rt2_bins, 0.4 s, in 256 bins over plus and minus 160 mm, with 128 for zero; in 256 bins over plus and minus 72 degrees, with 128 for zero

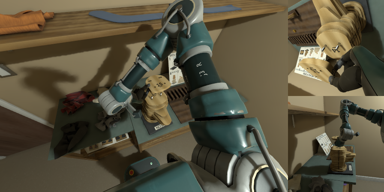R 432 -161 339, 52 -85 9, 1 -10 -99, 3, tips 16 34 124, 16 60 125, 6 45 63, -10 42 56, -22 41 51. Base. Head -20 53. Camera 123 -24 718, 56 -21 -80, -34 -94 0

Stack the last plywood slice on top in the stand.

0 128 126 125 129 128 128 255 128 128 128 128 128 128 128 128 128 128 128 128 128 128 128 128 134 128 128 128
